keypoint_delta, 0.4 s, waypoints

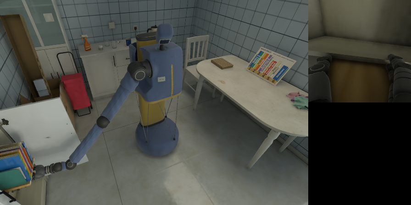R -993 1207 568, -90 -18 -39, 39 6 -92, 152, tips 0 -92 177, 15 90 178, -15 91 178. Base. Camera 1754, 1 64 77, 100 -1 0

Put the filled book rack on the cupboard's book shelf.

R502475501494548497498553499t500500499i500500500m500497501 B500500500
